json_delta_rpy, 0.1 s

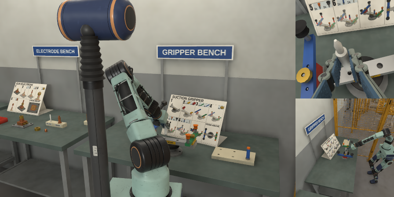R 729 37 1016, 74 -18 -65, -25 -97 -1, 18. Base. Camera -766 -162 1581, 95 19 -25, 19 -98 -3

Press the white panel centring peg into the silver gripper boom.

{"arm": {"position": {"x": -1.1, "y": 1.5, "z": -2.5}, "rotation": {"roll": -0.3, "pitch": -0.2, "yaw": 0.0}, "grip": 0.00}}
